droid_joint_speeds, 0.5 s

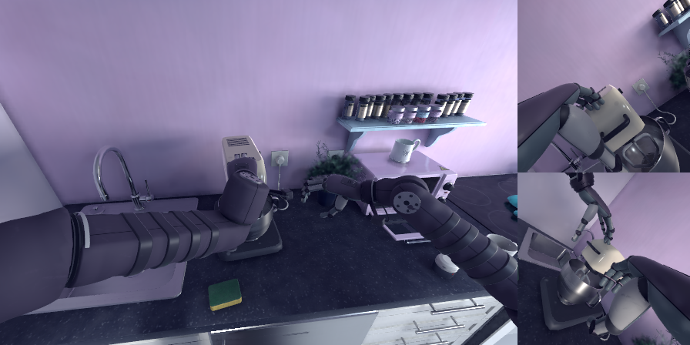R joints -95 -66 -62 118 -52 46 -22, 561 -242 253, 36 41 -84, 47 70 54, 60, tips 15 4 139, 21 80 140, 4 79 141, -12 80 136, -27 83 120. L joints -38 12 2 123 -110 45 113, 590 -44 325, 54 -1 -84, -84 3 -54, 114, tips 15 25 137, 21 -109 141, 4 -102 141, -13 -110 136, -28 -111 118. Torso joints 532. Camera 60 -12 699, 85 -10 -53, -11 -99 0

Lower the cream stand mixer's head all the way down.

[0.00, 0.00, 0.00, 0.00, 0.00, 0.00, 0.00, 0.47, 0.000, 0.000, 0.000, 0.000, 0.000, 0.000, 0.000, 0.000, 0.000, 0.000, 0.000, 0.000, 0.000, 0.000, 0.000, 0.02, 0.00, 0.00, 0.10, -0.14, 0.02, 0.15, 0.00, 0.000, 0.000, 0.000, 0.000, 0.000, 0.000, 0.001, -0.007, -0.001, 0.000, 0.000, 0.000, 0.000, 0.000, 0.000, 0.000]
